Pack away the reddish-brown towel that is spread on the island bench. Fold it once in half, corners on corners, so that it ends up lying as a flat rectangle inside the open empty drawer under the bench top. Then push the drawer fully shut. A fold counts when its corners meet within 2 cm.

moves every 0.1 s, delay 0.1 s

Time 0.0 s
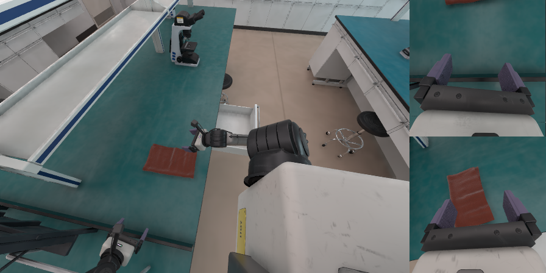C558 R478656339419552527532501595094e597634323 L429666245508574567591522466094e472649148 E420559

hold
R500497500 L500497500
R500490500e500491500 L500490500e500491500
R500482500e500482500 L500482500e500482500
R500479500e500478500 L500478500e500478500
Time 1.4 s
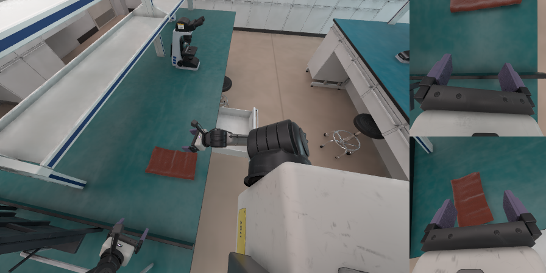C558 R478655339419552527532500595094e597634323 L429666244508574567592522466094e472649148 E420559

B500491478
B500485464
B501479451
B502474440
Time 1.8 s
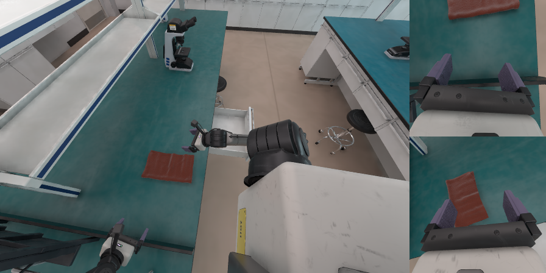C559 R478656338419552527532501595094e597634323 L429666244508574567591522466094e472649148 E420559

B502471432
B504469427
B507469425
B508469426
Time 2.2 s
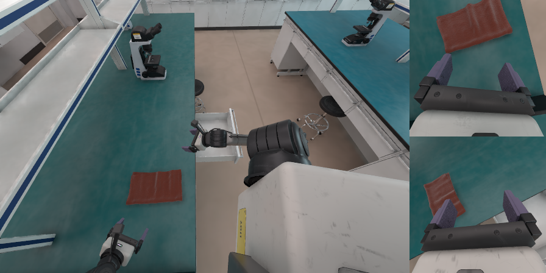C558 R478655339419552527532501595094e597634323 L429666245508574567592521466094e472649148 E420559

B509471429
B510474436
B509479444
B508483455
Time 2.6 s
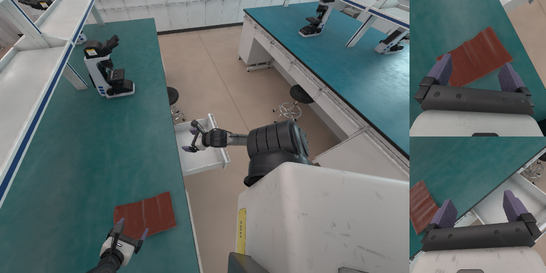C558 R478655339419552527532500595094e597634323 L429666245508574567591521466094e472649148 E420559

B507489468
B504494482
hold
hold
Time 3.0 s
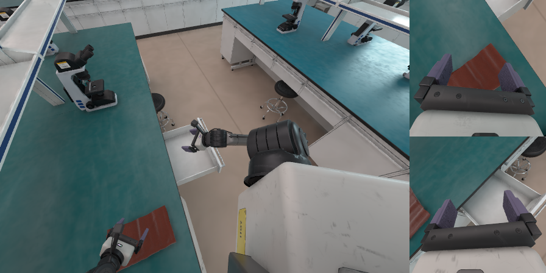C558 R478655339419552527532501595094e598634323 L429666245507574567591522466094e472649148 E420559

hold
hold
hold
hold
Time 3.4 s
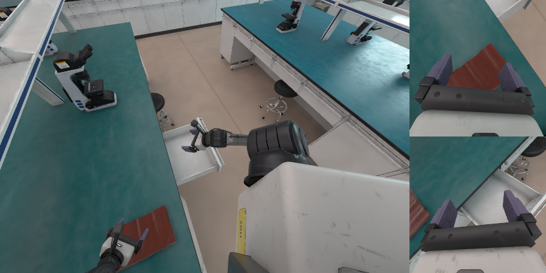C558 R478655339419552527532501595094e597634323 L429666244508574567591522466094e472649148 E420559

hold
E501500
E513502
E536505
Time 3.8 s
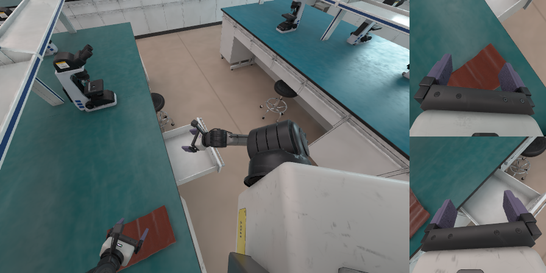C558 R478655339419552527532500595094e598634323 L429666245508574567591522466094e472649148 E421559

E567509
E599512
E626516
E646518
